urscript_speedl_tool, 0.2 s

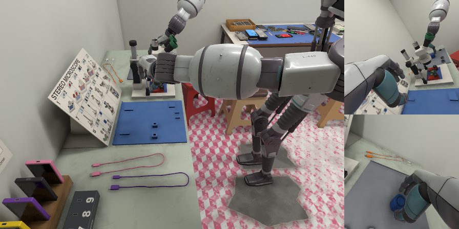R -91 613 1283, 0 100 0, -95 0 30, 58, tips 21 19 153, 34 97 154, 9 97 155. L -100 451 738, -23 91 36, 48 42 -77, 47, tips 21 -24 153, 34 -92 155, 9 -92 154. Base. Camera 1478, 0 65 76, 100 1 0

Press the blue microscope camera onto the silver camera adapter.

speedl(in_tool([0.004, 0.001, 0.070, 0.00, 0.00, 0.00]), a=5) # right
rq_move(130) # right
set_thumb([0.000, 0.000, 0.000]) # right
set_index([0.000, 0.000, 0.000]) # right
set_middle([0.000, 0.000, 0.000]) # right
speedl(in_tool([0.000, 0.000, 0.000, 0.00, 0.00, 0.00]), a=5) # left
rq_move(154) # left
set_thumb([0.000, 0.000, 0.000]) # left
set_index([0.000, 0.000, 0.000]) # left
set_middle([0.000, 0.000, 0.000]) # left
set_base([0.000, 0.000, 0.00])
